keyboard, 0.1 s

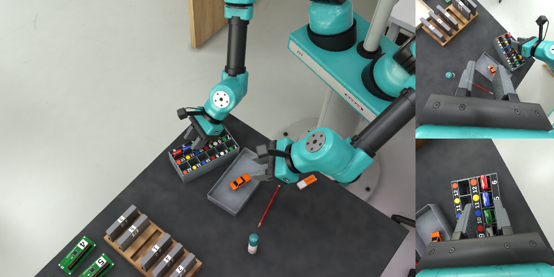R -79 1236 790, -53 79 -31, -49 1 87, 33. L 95 1015 567, -71 68 17, 13 -11 99, 33. Camera 1332, -2 84 54, 100 3 0

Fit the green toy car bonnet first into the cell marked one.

R> f3 x9
